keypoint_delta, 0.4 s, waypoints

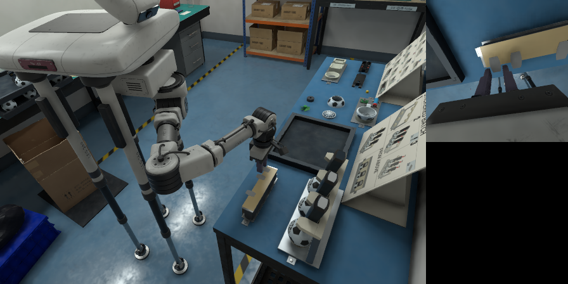R 111 741 678, 0 100 0, -53 0 -85, 25. Base. Camera 1631, -7 66 75, 99 10 0

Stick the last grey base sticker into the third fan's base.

R500496500497501495503501506 B500500500
